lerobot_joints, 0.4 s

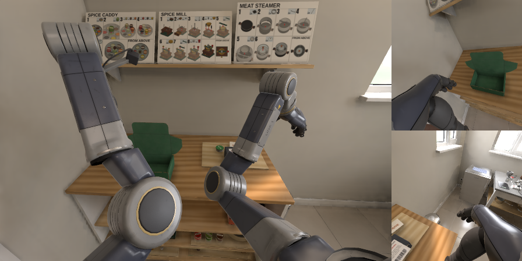R joints 1 80 30 85 -71 -104 47, 490 -497 406, 43 -12 -89, -31 -95 -3, 96, tips 15 -12 123, 21 106 124, 4 106 125, -13 107 122, -28 104 102. L joints -44 101 40 62 -70 -103 12, 588 60 471, 3 -16 -99, -93 -37 3, 96, tips 15 12 123, 21 -106 124, 4 -106 125, -13 -107 122, -28 -104 102. Torso joints 644. Base. Camera 121 -32 673, 83 -29 -48, -33 -94 0
{"right_j1.pos": 1.5, "right_j2.pos": 79.8, "right_j3.pos": 30.1, "right_j4.pos": 85.3, "right_j5.pos": -70.5, "right_j6.pos": -103.7, "right_j7.pos": 46.6, "right_grip.pos": 100, "right_thumb_x.pos": 15.0, "right_thumb_y.pos": -12.0, "right_thumb_z.pos": 123.1, "right_index_x.pos": 21.1, "right_index_y.pos": 105.7, "right_index_z.pos": 124.2, "right_middle_x.pos": 4.0, "right_middle_y.pos": 106.3, "right_middle_z.pos": 125.3, "right_ring_x.pos": -12.5, "right_ring_y.pos": 106.7, "right_ring_z.pos": 121.6, "right_little_x.pos": -28.1, "right_little_y.pos": 104.4, "right_little_z.pos": 102.2, "left_j1.pos": -43.7, "left_j2.pos": 101.2, "left_j3.pos": 39.7, "left_j4.pos": 61.6, "left_j5.pos": -69.7, "left_j6.pos": -102.8, "left_j7.pos": 11.7, "left_grip.pos": 100, "left_thumb_x.pos": 15.1, "left_thumb_y.pos": 12.0, "left_thumb_z.pos": 123.1, "left_index_x.pos": 21.1, "left_index_y.pos": -105.7, "left_index_z.pos": 124.2, "left_middle_x.pos": 4.0, "left_middle_y.pos": -106.2, "left_middle_z.pos": 125.3, "left_ring_x.pos": -12.5, "left_ring_y.pos": -106.9, "left_ring_z.pos": 121.5, "left_little_x.pos": -28.1, "left_little_y.pos": -104.4, "left_little_z.pos": 102.2, "t1.pos": 644.3, "forward.pos": 0.0, "left.pos": 0.0, "turn_left.pos": 0.0}

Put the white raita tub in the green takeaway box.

{"right_j1.pos": 10.8, "right_j2.pos": 64.0, "right_j3.pos": 21.3, "right_j4.pos": 90.5, "right_j5.pos": -42.3, "right_j6.pos": -102.7, "right_j7.pos": 53.9, "right_grip.pos": 100, "right_thumb_x.pos": 14.9, "right_thumb_y.pos": -12.0, "right_thumb_z.pos": 123.1, "right_index_x.pos": 21.1, "right_index_y.pos": 105.6, "right_index_z.pos": 124.3, "right_middle_x.pos": 3.9, "right_middle_y.pos": 106.3, "right_middle_z.pos": 125.3, "right_ring_x.pos": -12.6, "right_ring_y.pos": 106.7, "right_ring_z.pos": 121.6, "right_little_x.pos": -28.1, "right_little_y.pos": 104.3, "right_little_z.pos": 102.2, "left_j1.pos": -43.7, "left_j2.pos": 101.2, "left_j3.pos": 39.7, "left_j4.pos": 61.6, "left_j5.pos": -69.7, "left_j6.pos": -102.9, "left_j7.pos": 11.6, "left_grip.pos": 100, "left_thumb_x.pos": 15.1, "left_thumb_y.pos": 12.0, "left_thumb_z.pos": 123.1, "left_index_x.pos": 21.1, "left_index_y.pos": -105.7, "left_index_z.pos": 124.2, "left_middle_x.pos": 4.0, "left_middle_y.pos": -106.2, "left_middle_z.pos": 125.3, "left_ring_x.pos": -12.5, "left_ring_y.pos": -106.9, "left_ring_z.pos": 121.5, "left_little_x.pos": -28.1, "left_little_y.pos": -104.4, "left_little_z.pos": 102.2, "t1.pos": 644.1, "forward.pos": 0.0, "left.pos": 0.0, "turn_left.pos": 0.0}
